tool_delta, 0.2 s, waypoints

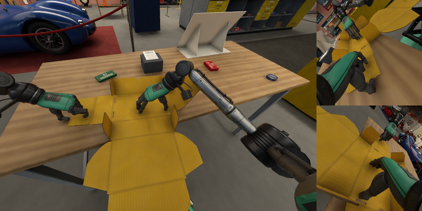R -8 396 318, -2 100 1, -99 -2 -14, 96, tips 15 -9 123, 21 105 124, 4 106 125, -13 107 121, -28 104 102. L -326 409 270, 10 100 2, -98 10 -16, 34, tips 15 -13 110, 15 -81 111, 6 -43 75, -10 -40 66, -21 -39 59. Base. Head -9 35. Camera 1192, 3 76 65, 100 -3 0

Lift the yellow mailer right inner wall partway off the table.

R502501514504502500500t503502500i500499500m501507501r500500500l500501500 L499490502501501500501t500500501m500500500r500500501l500500501 B500500500
